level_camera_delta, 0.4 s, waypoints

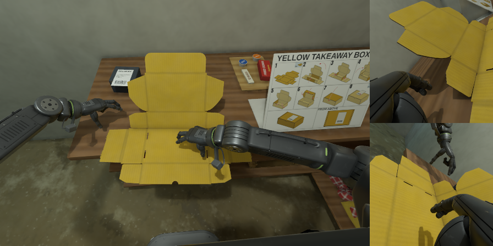R 21 543 296, -14 99 10, -85 -17 49, 81, tips 13 -10 103, 20 89 104, 6 90 105, -8 34 56, -18 33 50. L -293 536 427, 27 95 14, -67 29 -68, 81, tips 13 11 103, 20 -89 104, 5 -90 105, -8 -33 56, -17 -32 51. Base. Head -5 53. Camera 1419, 0 80 60, 100 0 0

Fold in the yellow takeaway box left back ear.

R500525545494462485500t500500500m500500500r500500500l501500500 L500500501500500500500t500501500i501501500m500500500r500500500l500500500 B499500500
